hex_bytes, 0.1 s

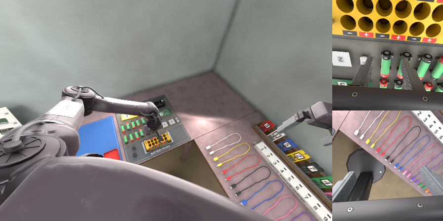R 429 353 156, 0 100 0, 94 0 -34, 110. L -90 755 368, -11 97 23, -91 -1 -41, 47. Base. Head 20 54. Camera 1609, 0 82 58, 100 0 0

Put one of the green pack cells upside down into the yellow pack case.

8008008008008008000008027FC7F8800800800A2D800800800800800
